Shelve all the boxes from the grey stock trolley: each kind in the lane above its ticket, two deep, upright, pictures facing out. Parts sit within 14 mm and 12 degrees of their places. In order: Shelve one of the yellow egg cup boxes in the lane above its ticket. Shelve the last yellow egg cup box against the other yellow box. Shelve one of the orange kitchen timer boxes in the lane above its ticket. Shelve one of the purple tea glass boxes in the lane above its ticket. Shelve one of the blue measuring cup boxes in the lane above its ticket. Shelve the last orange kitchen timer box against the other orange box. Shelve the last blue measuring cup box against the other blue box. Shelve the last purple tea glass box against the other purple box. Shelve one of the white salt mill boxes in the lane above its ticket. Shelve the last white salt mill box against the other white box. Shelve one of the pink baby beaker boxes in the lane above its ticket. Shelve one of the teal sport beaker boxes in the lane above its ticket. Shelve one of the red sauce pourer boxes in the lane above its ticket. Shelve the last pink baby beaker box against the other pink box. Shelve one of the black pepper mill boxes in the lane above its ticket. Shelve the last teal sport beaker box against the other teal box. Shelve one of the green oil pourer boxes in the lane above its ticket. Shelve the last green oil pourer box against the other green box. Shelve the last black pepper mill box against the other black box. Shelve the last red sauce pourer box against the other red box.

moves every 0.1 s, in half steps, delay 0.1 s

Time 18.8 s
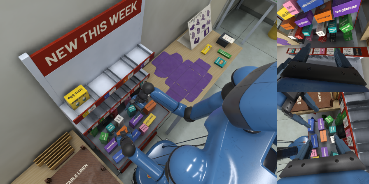C561 R506780360458581460424492564074e600754352 L491789332479574563405500469079e568753248

R554604524496498496500
R556604526497498494500
R558602526
R561600528498500496500
R565598529498500496500
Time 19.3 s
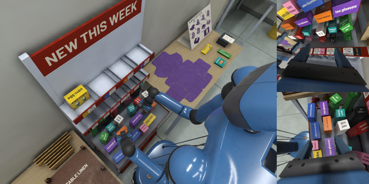C561 R522809367462582457423497564074e611756349 L491789332479574563405500469079e568753248

R571592529498500498500
R576588528
R574578526500500498500
R568564523
R551546517
